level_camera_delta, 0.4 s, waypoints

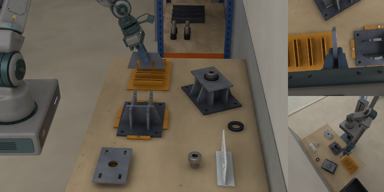R -18 780 1533, 39 92 -3, -10 1 -100, 8. Base. Camera 935, -2 53 85, 100 4 0

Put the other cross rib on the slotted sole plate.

R483512352500500500492 B500500500
